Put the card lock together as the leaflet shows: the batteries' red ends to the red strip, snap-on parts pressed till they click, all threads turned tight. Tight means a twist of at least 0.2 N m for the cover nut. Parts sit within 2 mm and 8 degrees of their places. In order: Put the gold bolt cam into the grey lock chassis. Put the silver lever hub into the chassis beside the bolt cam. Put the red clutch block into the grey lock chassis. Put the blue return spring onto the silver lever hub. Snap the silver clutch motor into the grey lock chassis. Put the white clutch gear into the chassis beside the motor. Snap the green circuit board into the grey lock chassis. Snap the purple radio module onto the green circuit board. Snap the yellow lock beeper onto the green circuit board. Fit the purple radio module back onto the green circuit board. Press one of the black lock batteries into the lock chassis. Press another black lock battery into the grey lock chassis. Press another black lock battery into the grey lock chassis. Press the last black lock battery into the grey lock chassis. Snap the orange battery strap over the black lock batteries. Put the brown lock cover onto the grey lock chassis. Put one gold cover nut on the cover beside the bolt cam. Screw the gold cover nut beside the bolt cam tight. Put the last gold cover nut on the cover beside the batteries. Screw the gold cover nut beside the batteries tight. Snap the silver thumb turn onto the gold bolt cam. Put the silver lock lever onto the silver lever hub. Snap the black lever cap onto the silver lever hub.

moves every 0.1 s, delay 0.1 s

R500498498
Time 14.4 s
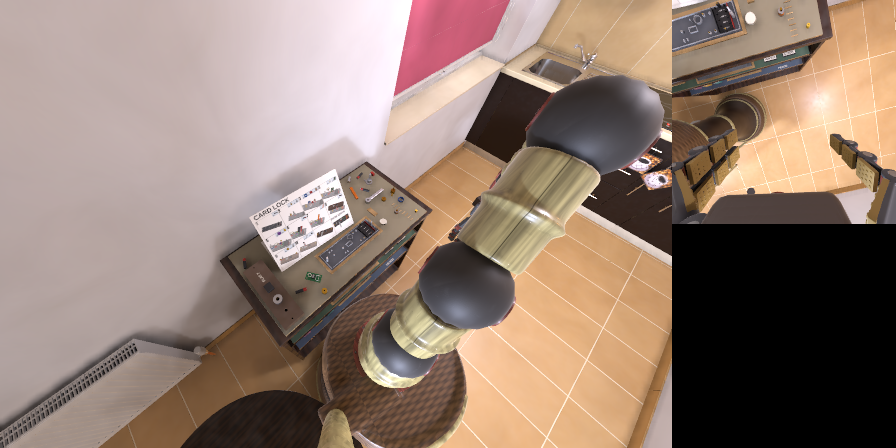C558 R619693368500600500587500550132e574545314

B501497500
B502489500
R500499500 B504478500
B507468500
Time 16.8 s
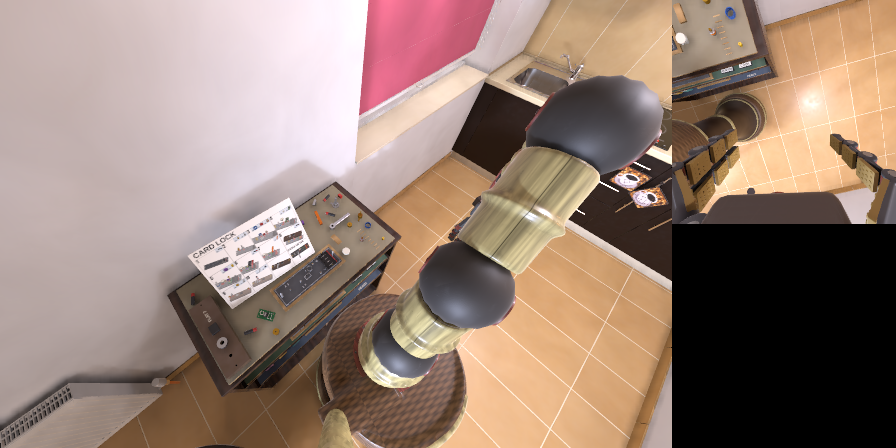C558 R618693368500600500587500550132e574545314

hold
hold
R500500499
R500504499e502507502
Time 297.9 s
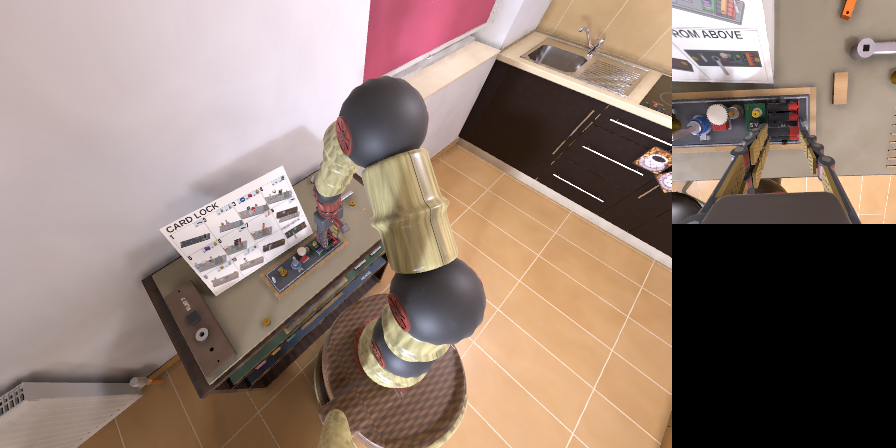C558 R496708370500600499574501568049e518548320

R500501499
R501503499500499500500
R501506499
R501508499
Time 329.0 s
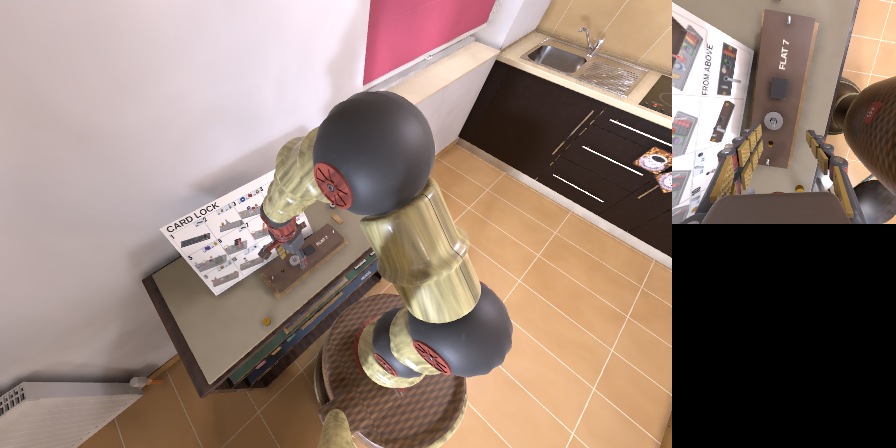C558 R466693340500600501583500444066e512539296

R478500451499486500500
R477500450499485501500
R477500450498485501500
R478503451498485501500
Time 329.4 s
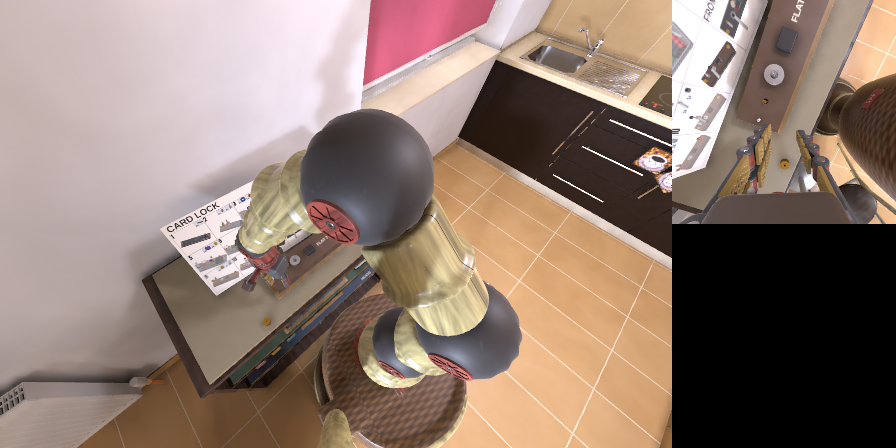C558 R457693320501600502592500462040e510538288

R479513454499485501500
R481524459499486501500
R487534471499487500500
R493537482499488501500
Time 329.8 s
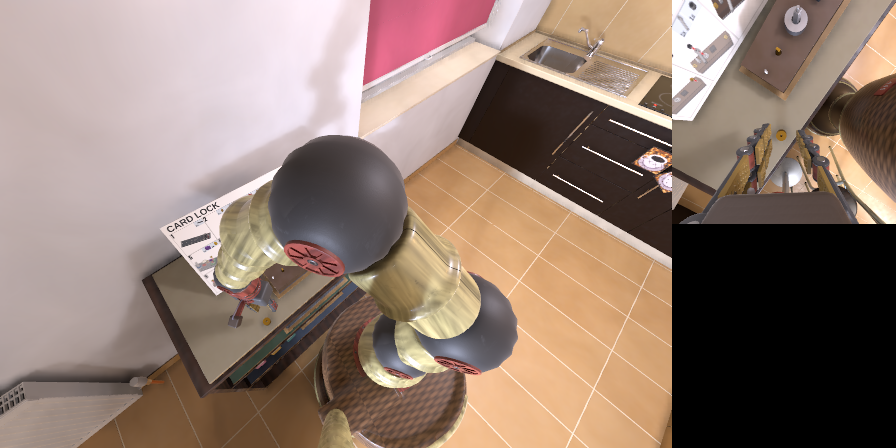C558 R448697302500600501598500482040e503541284

R498531492499491501500
R500521496499494501500
R501509499
hold
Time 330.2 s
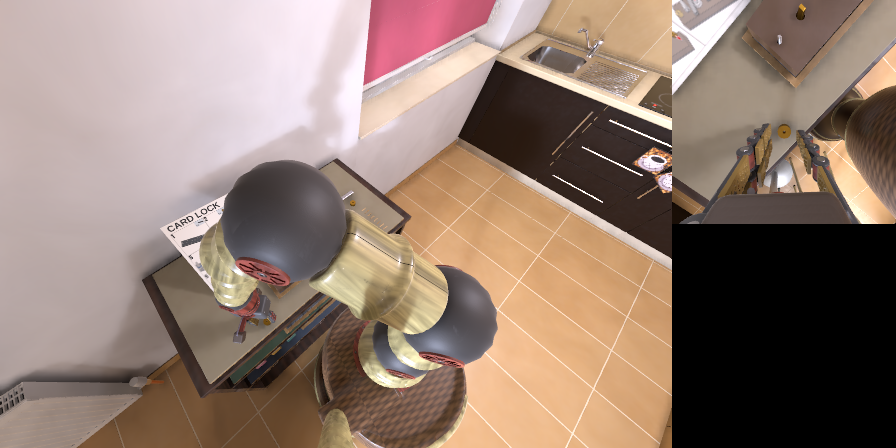C558 R446709297500600501600500494040e493547285

hold
hold
hold
R501504500
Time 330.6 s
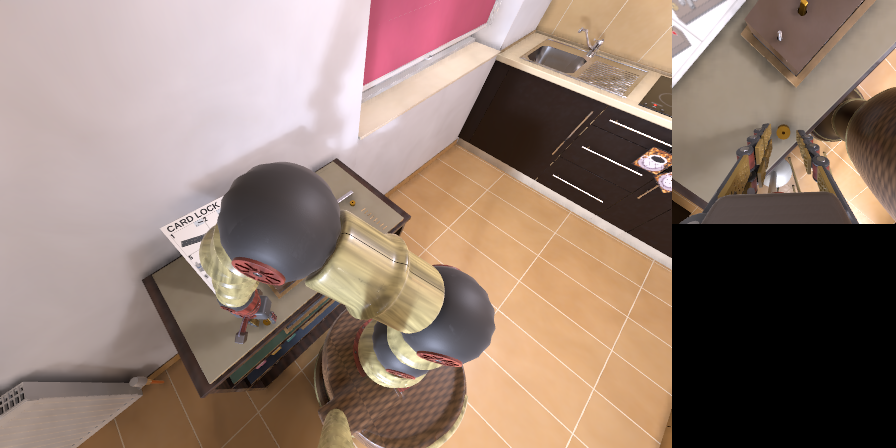C558 R446711297500600500600500495040e492548285

R501508500499499500500
R501510500
R500508500
R501507499
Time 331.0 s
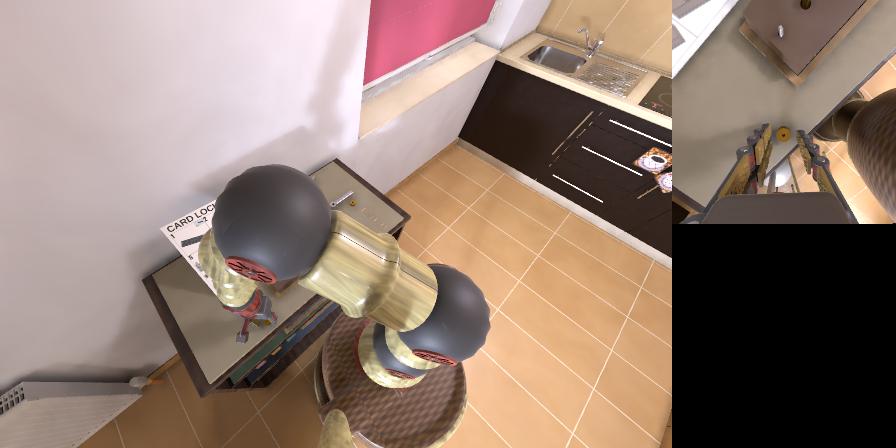C558 R446714297500600499600500496040e489550286

R501505499
R502502499
R502500500
hold
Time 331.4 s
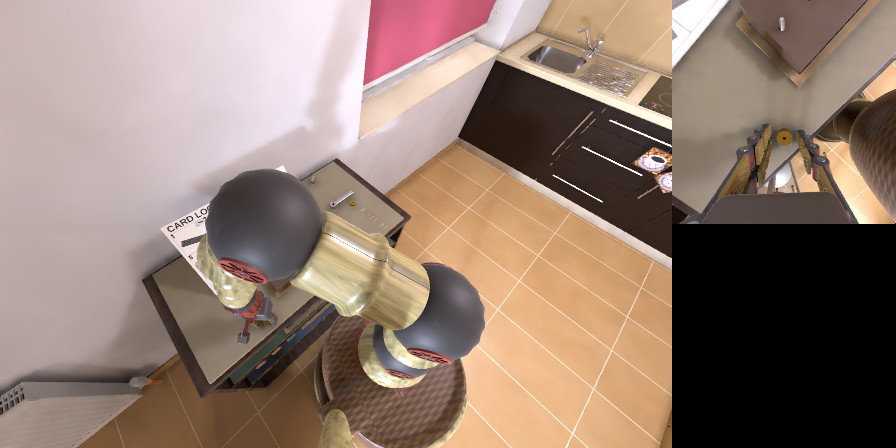C558 R446717297500600499600500496040e487551287

hold
hold
R501498499500500501474
hold
hold
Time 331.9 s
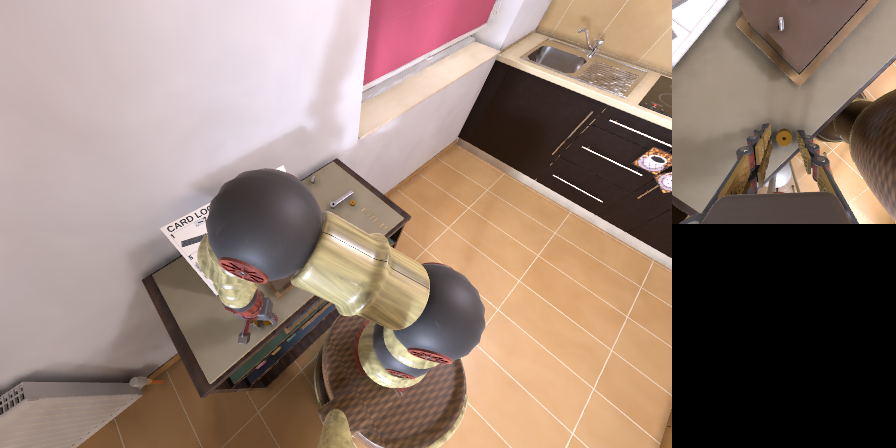C558 R446717297500600499600500496040e487551287

hold
R501499500
hold
hold
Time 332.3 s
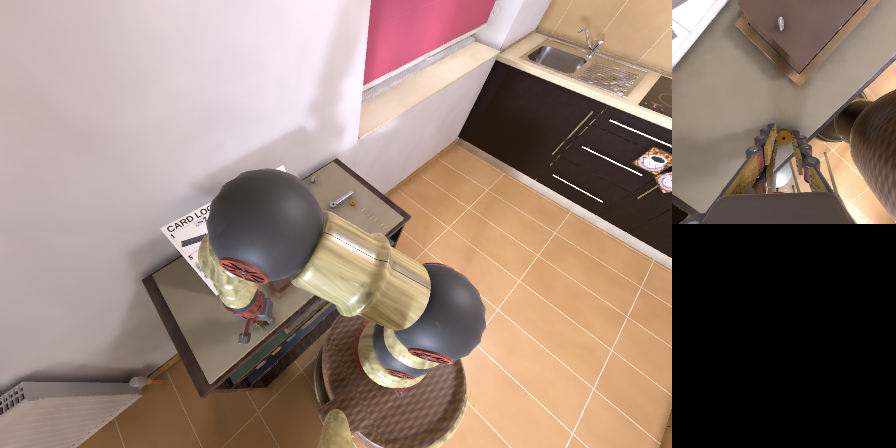C558 R446717297499600499600501496023e487551287

hold
hold
hold
hold
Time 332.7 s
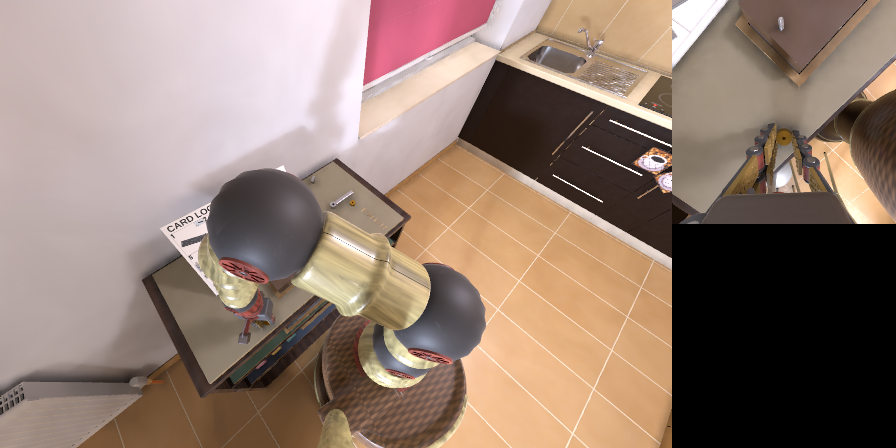C558 R446717297499600499600501496022e487551287

hold
R501490502500499500500
R502480505500496500500
R502472516500491500500
R504471528500486500500
R503473538500483500500
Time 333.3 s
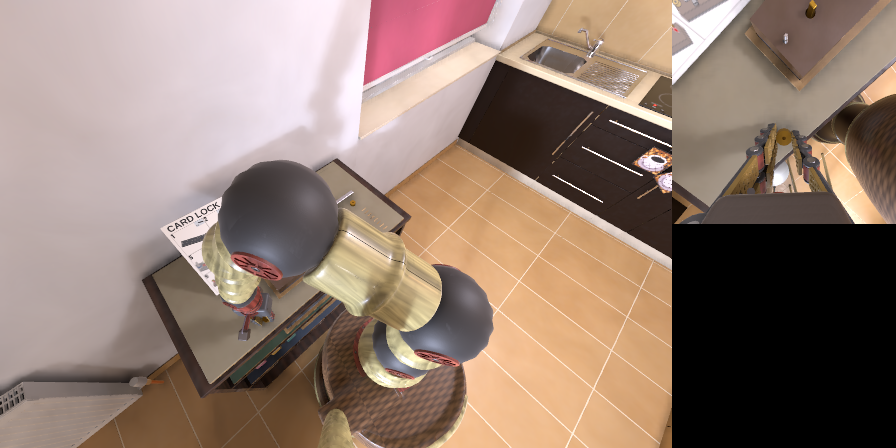C558 R447711300499600499600501502022e492548287

R504478542501482500500
R503481544501482499500
R504484544501483499500
R504488542501484500500
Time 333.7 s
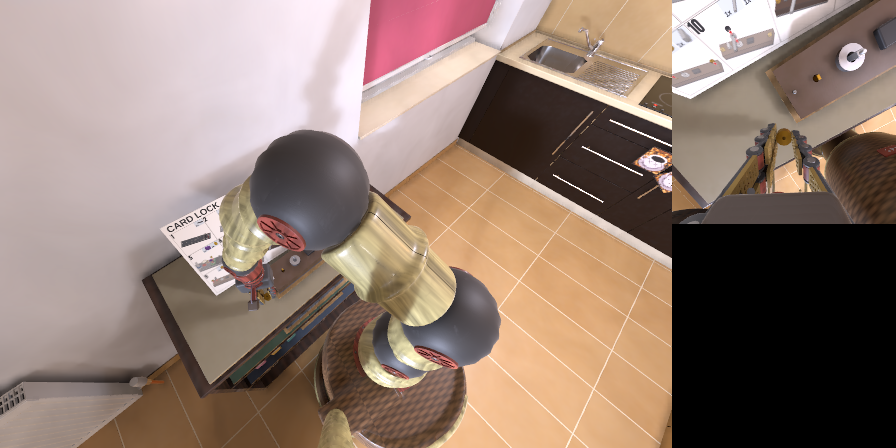C558 R447702316499600499596501526022e498544292

R504493536501486500500
R503500524501490500500
R502505513501494500500
R501505504
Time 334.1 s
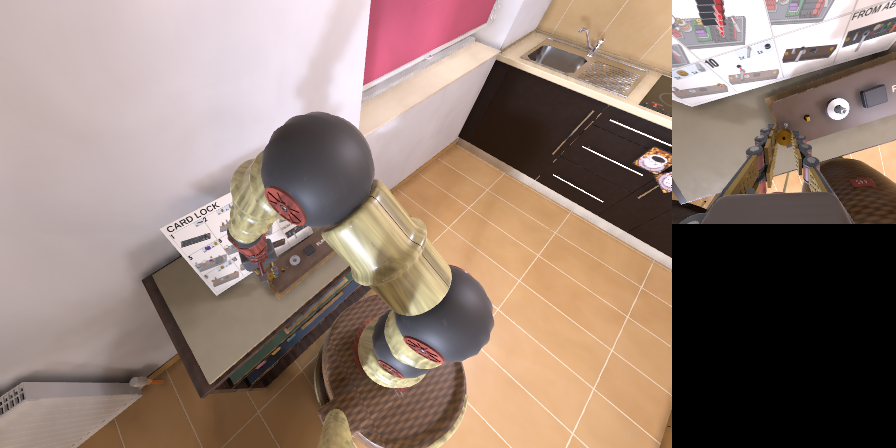C558 R448699330499600498590501544022e499544298

R501502501501499500500
hold
hold
hold
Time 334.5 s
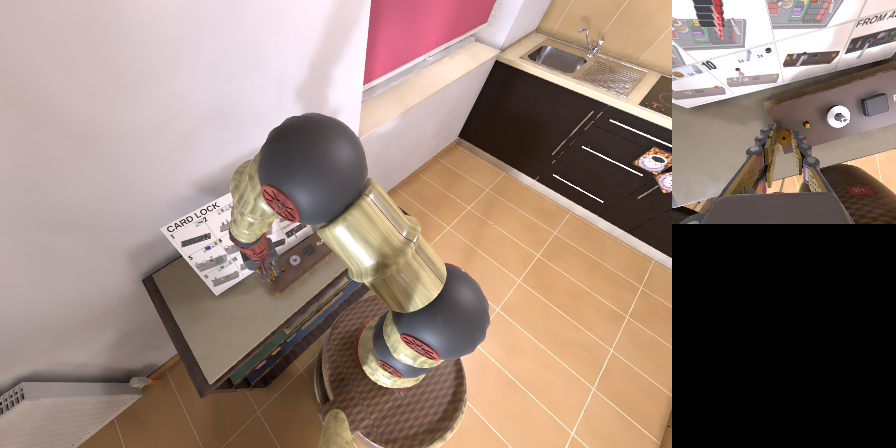C558 R448701331500600499589501546022e498545299

R501500499
R501502499
R501504499
R501505500
R501506500
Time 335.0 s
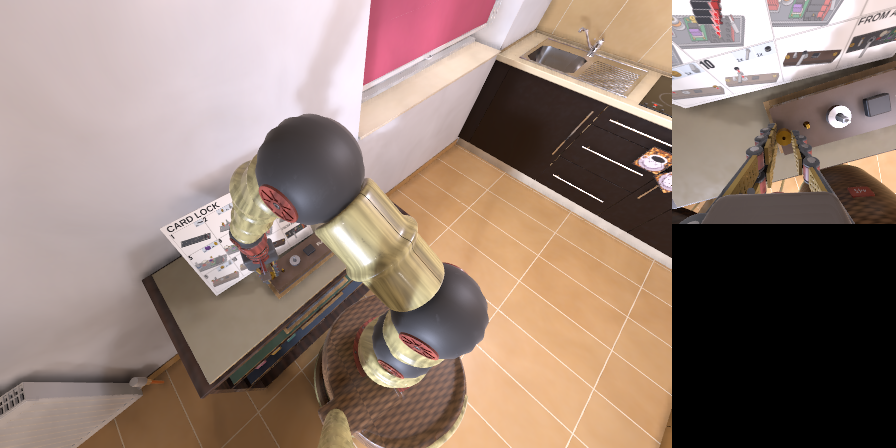C558 R448702331500600499589501546022e497546299

R502505500
R501503499
hold
hold
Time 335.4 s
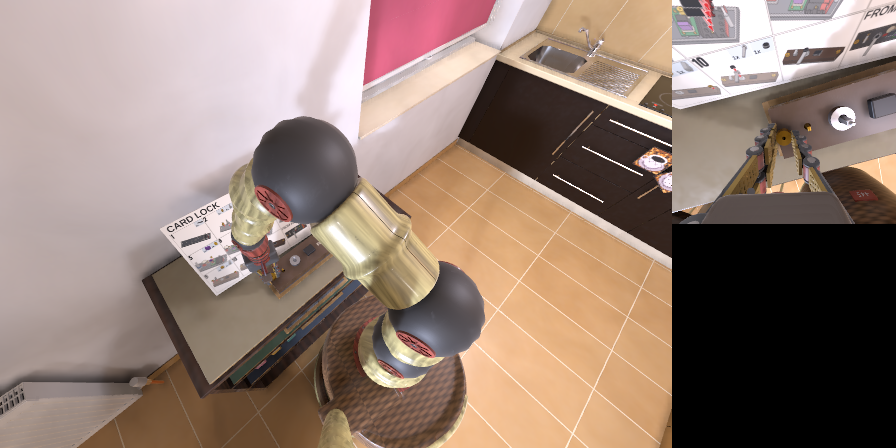C558 R448705331500600499589501546022e496547300

hold
R501500500
R501502500
R501503500
hold
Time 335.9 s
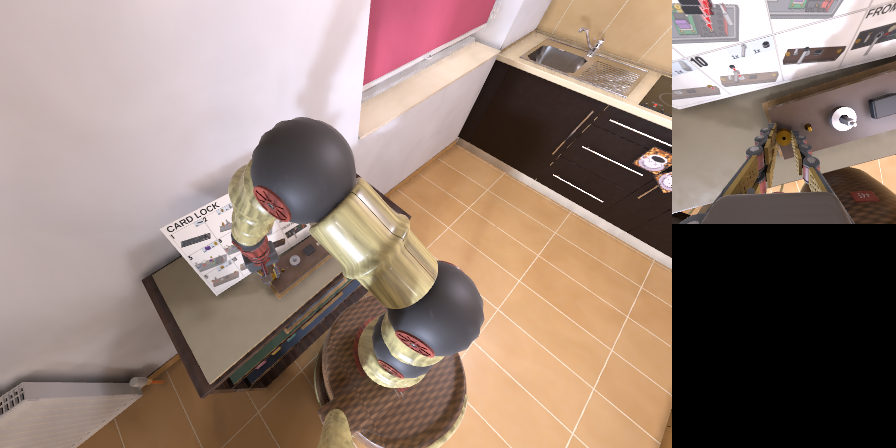C558 R448705331500600499589501546022e495548301

R501500499
hold
hold
R501500500500523500500
R501500500500546500500
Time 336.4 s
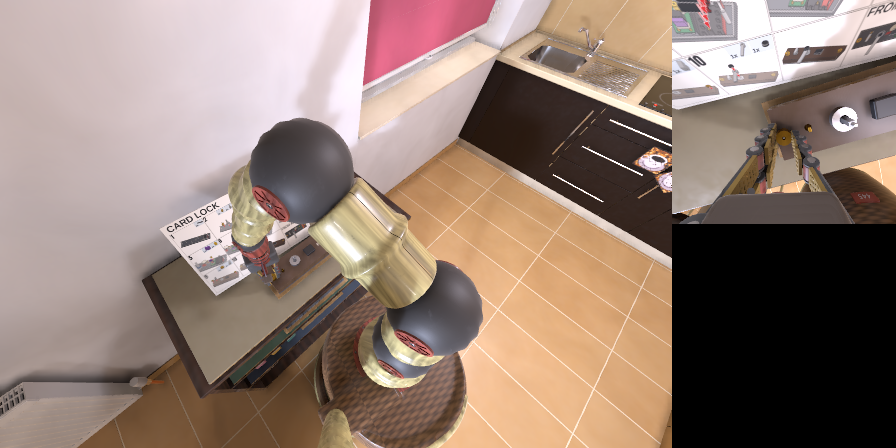C558 R448706331500600499589501546022e495548301

R501500500500558500500
R501500499500559500500
R501500499500559500500
R501500499500559500500
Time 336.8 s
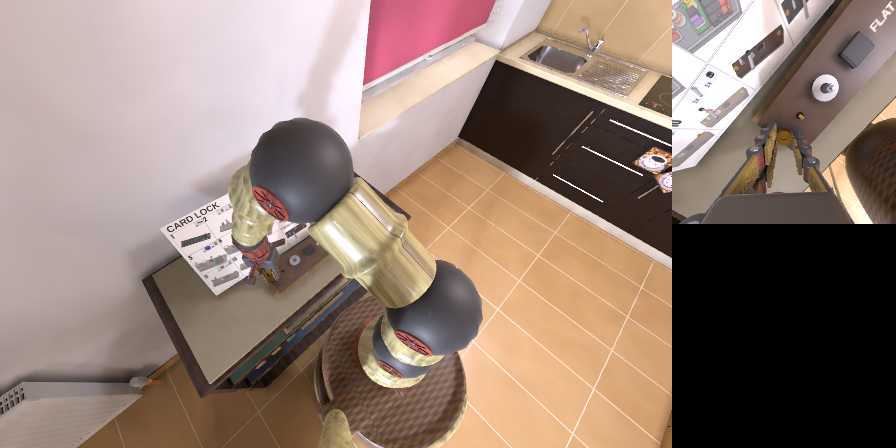C558 R448706332500600500598500478022e495548301

R501500499500559499500
R501500499499560499500
R501500499499560500500
R501500499500560500500
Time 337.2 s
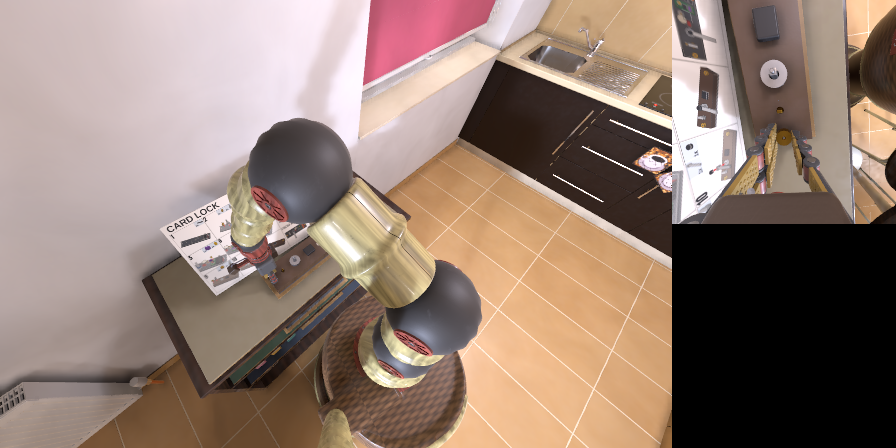C558 R448706331500600500551500414022e495548301

R501500499500559500500
R501500499500555500500
R501500499500537500500
hold
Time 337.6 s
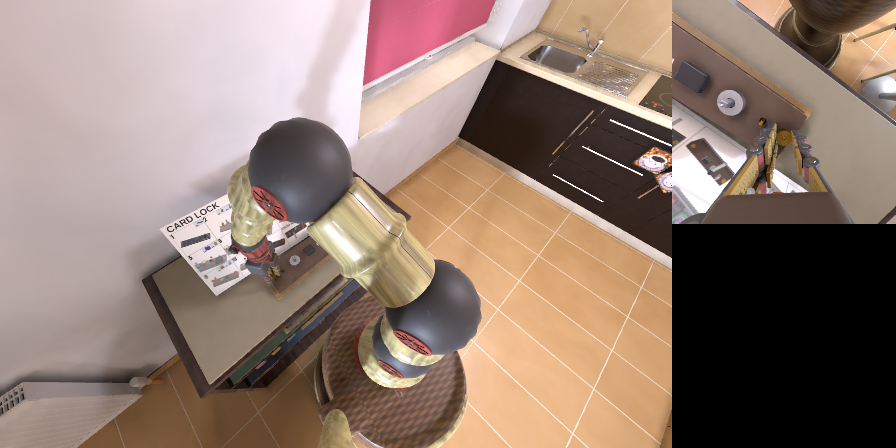C558 R448706331500600499482499402022e495548301

hold
hold
R501500499500500500510
R501500499500500500507
hold
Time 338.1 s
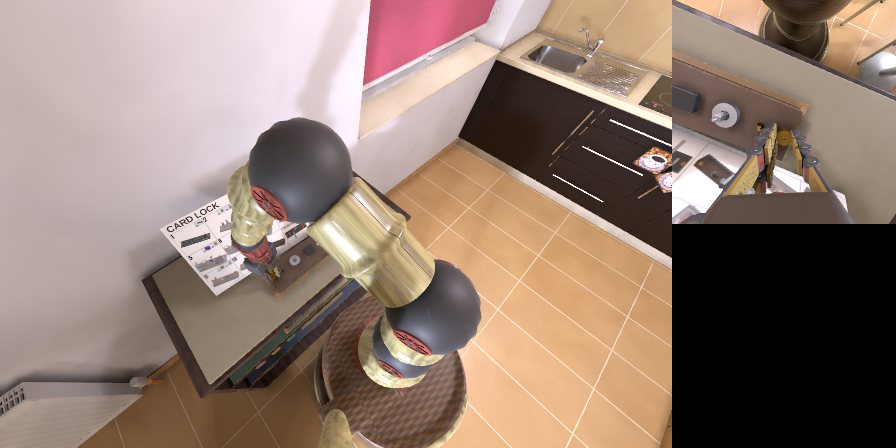C558 R447706331500600500460500408022e494548301

hold
hold
hold
R502498500500489500500
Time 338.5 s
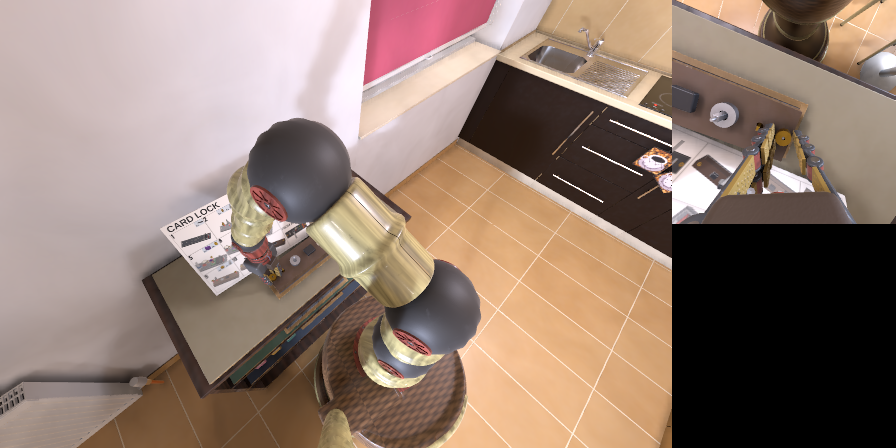C558 R448707331500600499460500408030e495548301

R501498500500468500500
R501498500500451501500
R501498499500445501500
R502498499500444500500
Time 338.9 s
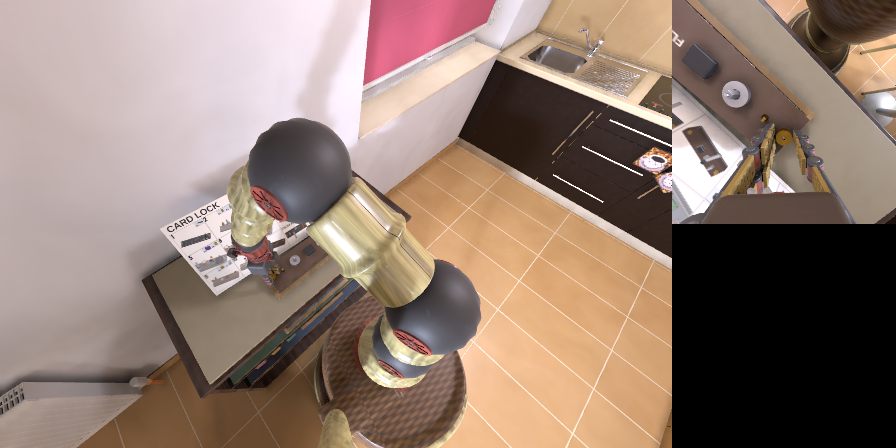C558 R448706331500600500507500400029e495548301

R501498500500444500500
R501499500500444500500
R501499500500444501500
R502499499500444501500
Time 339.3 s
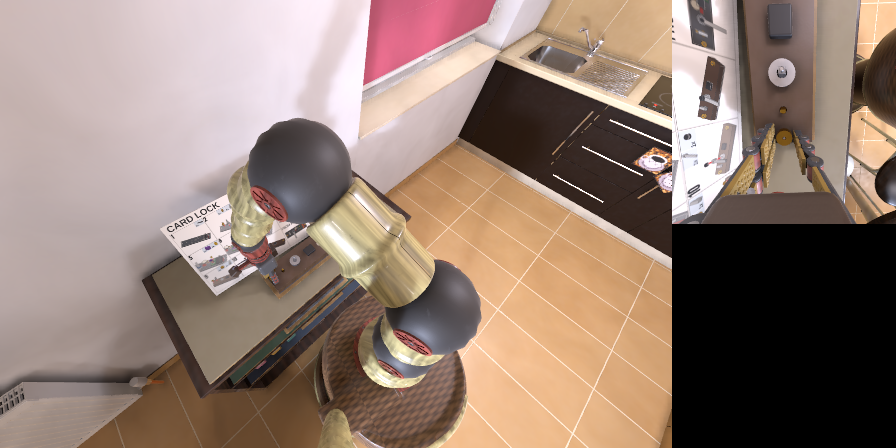C558 R448707331500600500575500434030e495548301

R502498500500444501500
R501498500500444500500
R501498500500444500500
R501499500500444500500
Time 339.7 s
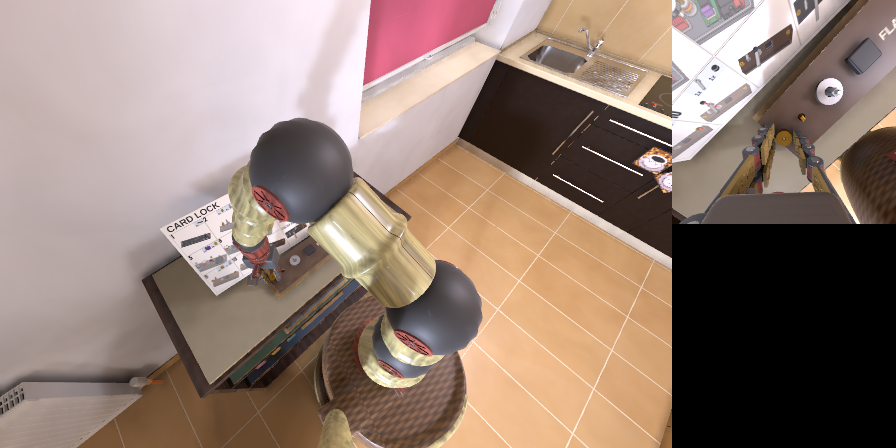C558 R448706331500600500600500506030e495548301

R501498500500444501500
R501498500500444501500
R502498499500444501500
R502499499500444500500
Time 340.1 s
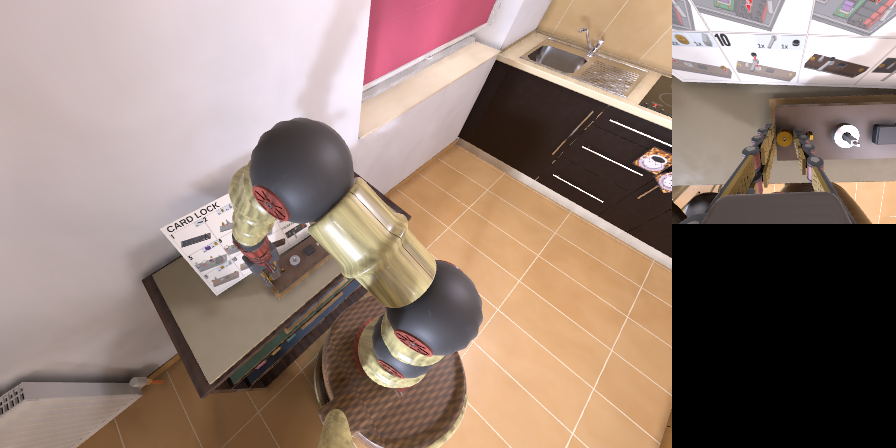C558 R448706331499600499566501575029e495548301

R501499500500445500500
R501499500500445500500
R501498500500444501500
R502498499500444501500
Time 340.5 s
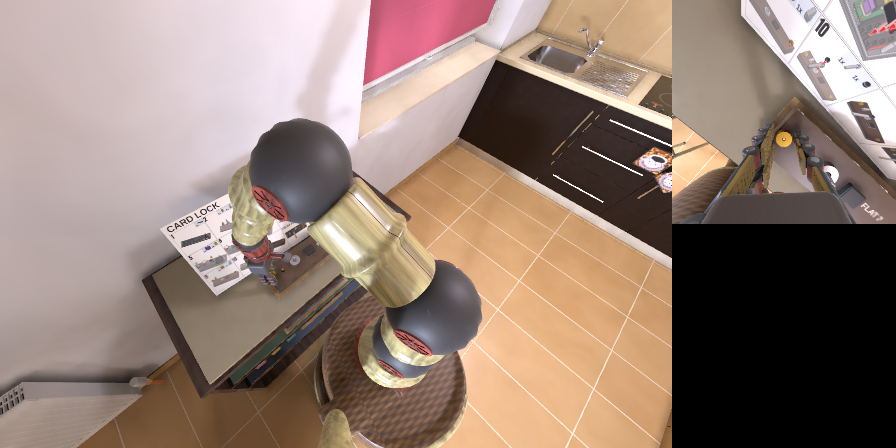C558 R448707331500600499504501600029e495549301

R502498499500444501500
R502499499500444501500
R501498500500444501500
R501499500501444500500
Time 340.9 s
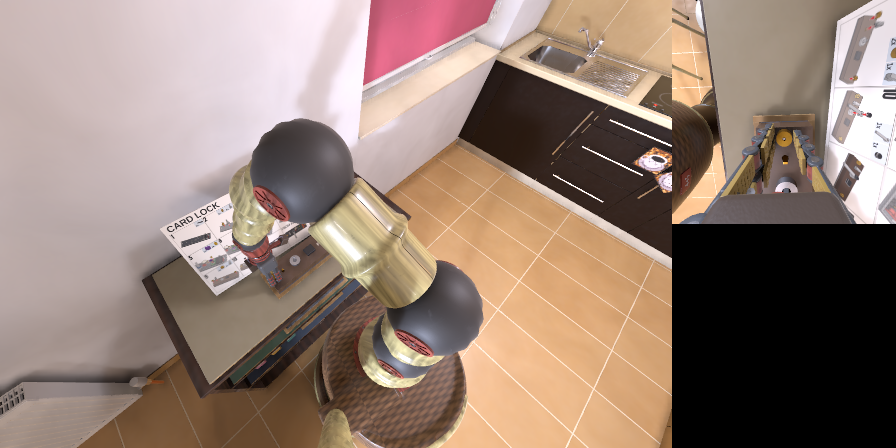C558 R448706331500600498432501573030e495549301

R501498500501444500500
R501499499500444501500
R501498499500444501500
R502499499500444501500
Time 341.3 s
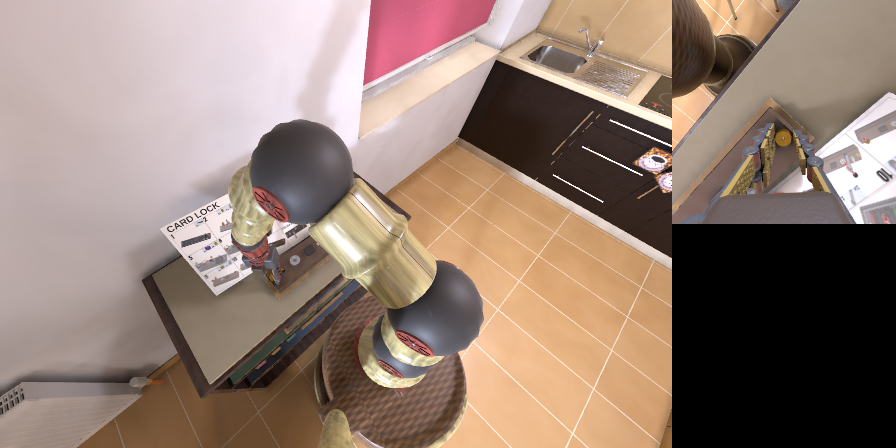C558 R448706331500600499400500494030e495549301

R502498500500444500500
R502499500500456500500
R501498500500477500500
hold
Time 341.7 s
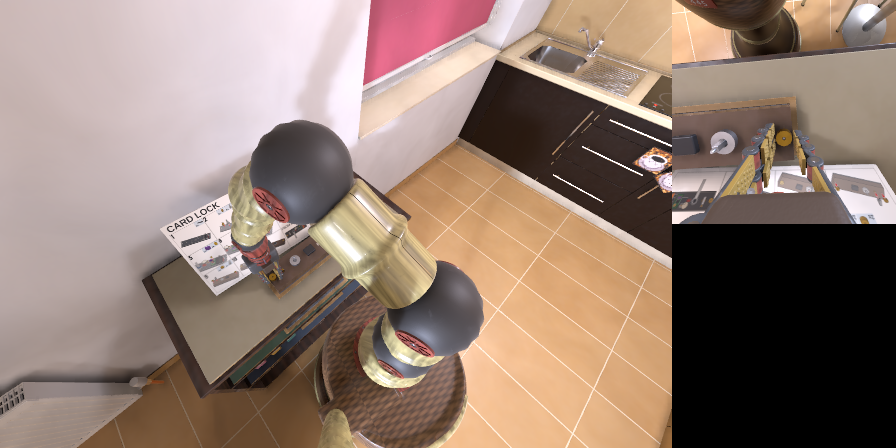C558 R448706331501600499423500436030e495549301

hold
hold
R501499499500500501486
hold
hold
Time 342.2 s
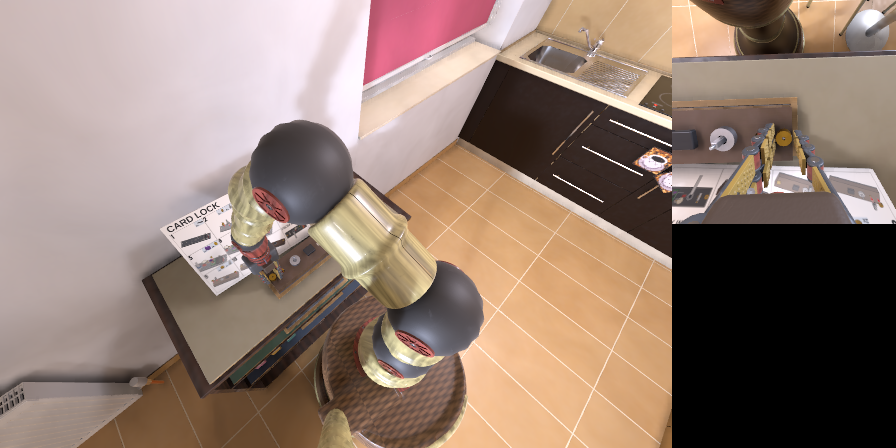C558 R448706331500600499427500432030e495549301

hold
hold
hold
hold
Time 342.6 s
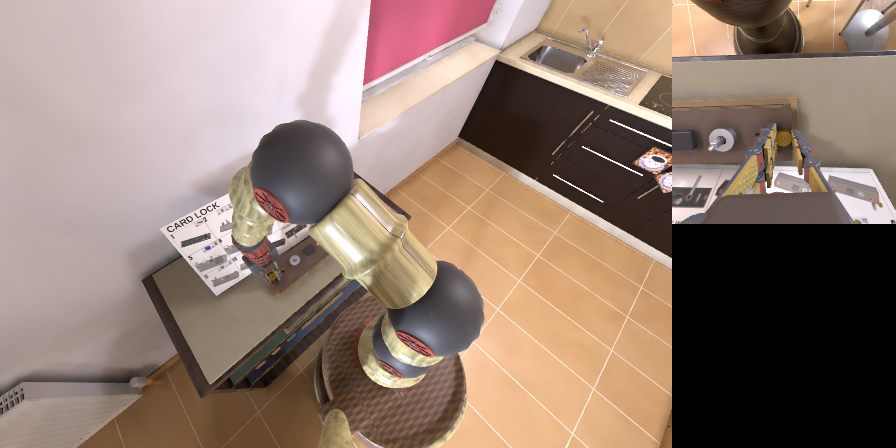C558 R448707331500600499427499432023e495549301

hold
R501498500500504500500
R501498500500522500500
R501498500500541500500
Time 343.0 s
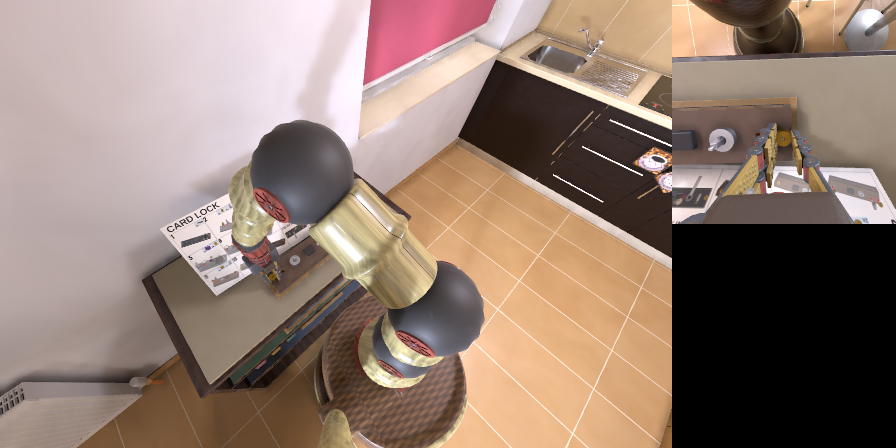C558 R448707331500600499427499432022e495549301

R501498500500553499500
R502498500500556499504
R502498499500556499500
R502498499500556499500
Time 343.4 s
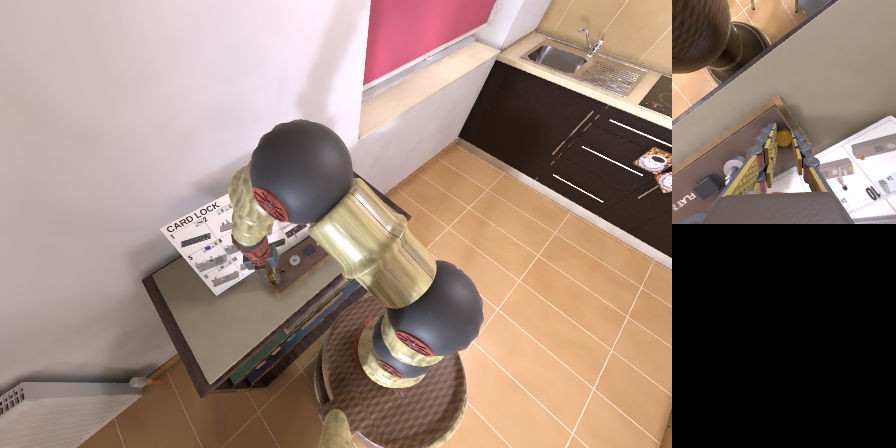C558 R448707331500600499400500492022e495549301

R502498499500556499500
R502498499500556499500
R502498499500556499500
R501498499499556500500
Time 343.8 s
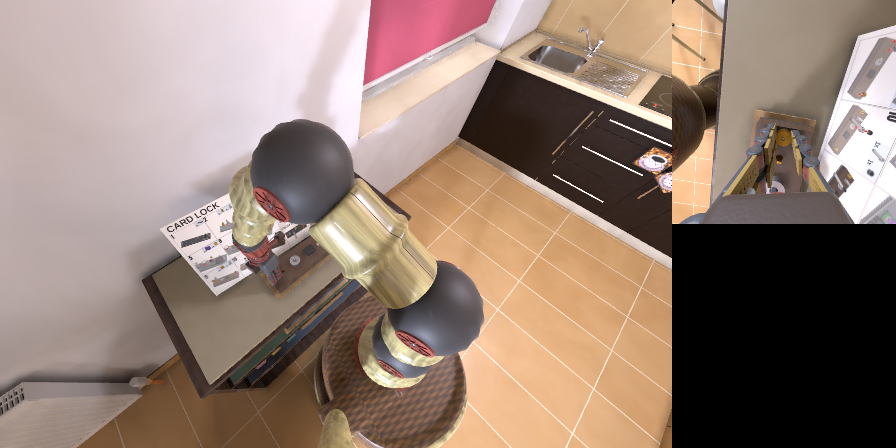C558 R448707331500600499418500557022e495549301

R501498499499556500500
R501498499499555500500
R501498499499555499500
R501498499499556499500
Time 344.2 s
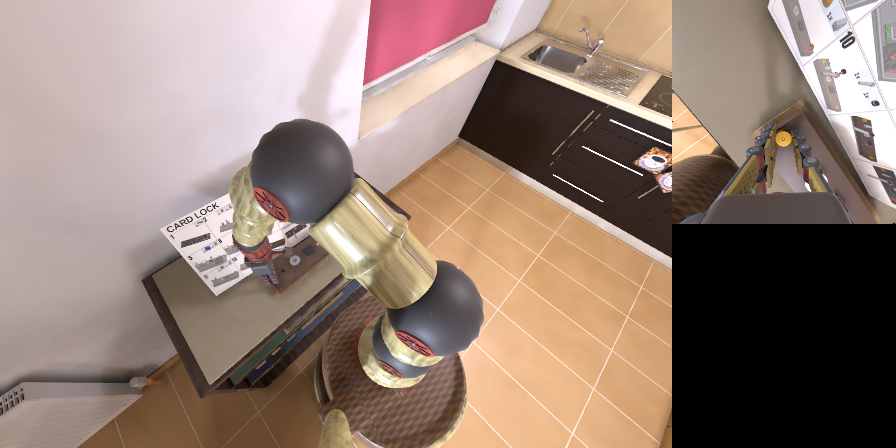C558 R448707331499600500492500600022e495549301

R501498499499556500500
R501498499500556500500
R501498499500556500500
R500498499500556500500
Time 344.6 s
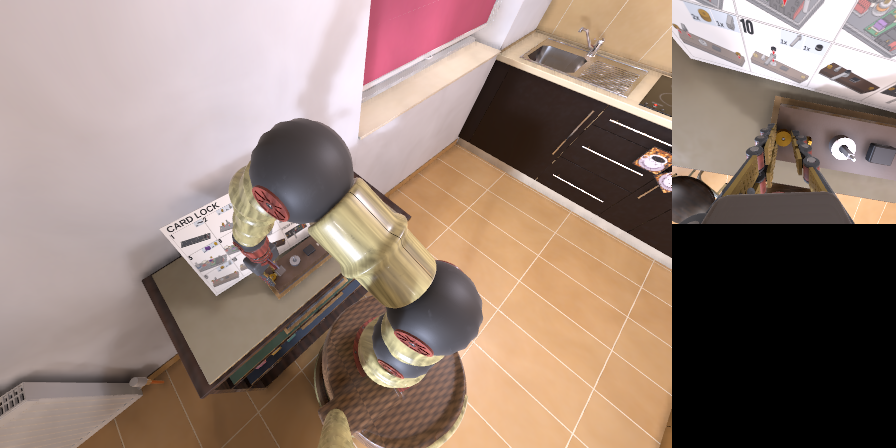C558 R448707331500600500564500577022e495548301

R500498499500556500500
R500498499500556500500
R500498499500556500500
R500498499500556500500
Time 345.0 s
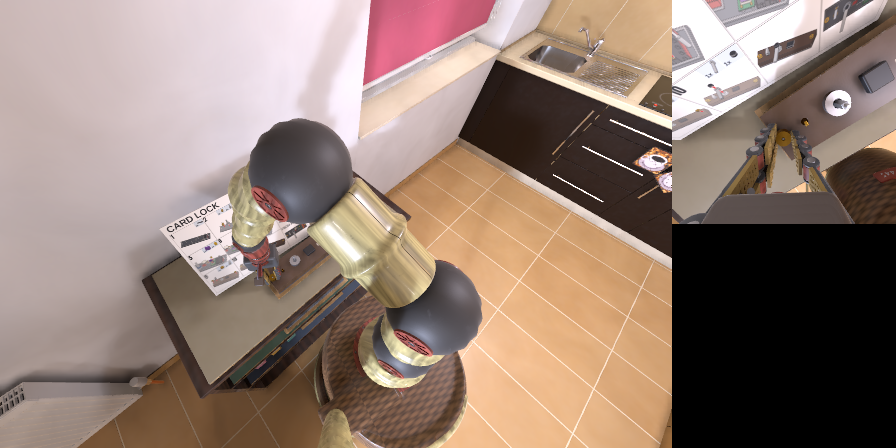C558 R448707331500600500600500509022e495548301

R500498499500556500500
R500498500500556500500
R500498500500556500500
R500497500500556500500
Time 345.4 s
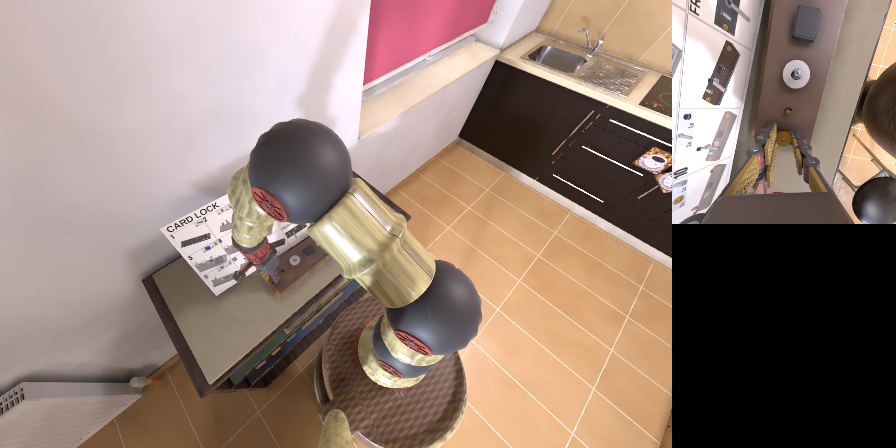C558 R448707331500600500577500436022e495548301

R500497500500556500500
R500497500500556500500
R501497500500556500500
R501497500500552500500
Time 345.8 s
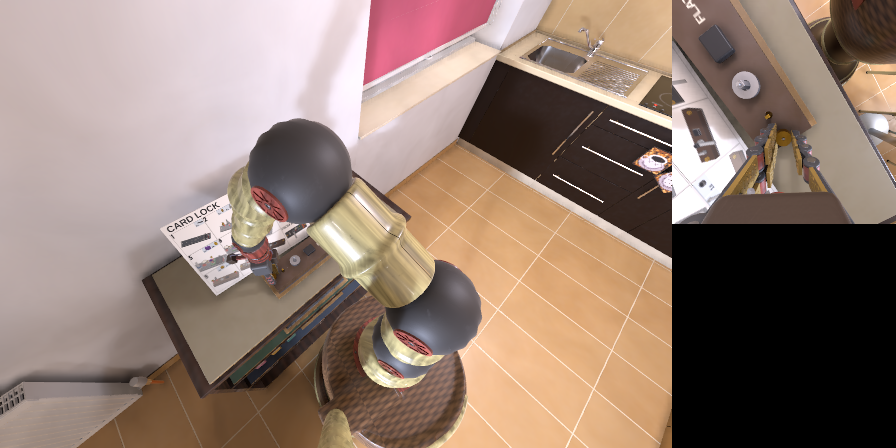C558 R448707331500600500509500400022e495548301

R501497500500534500500
R501497500500514500500
hold
hold
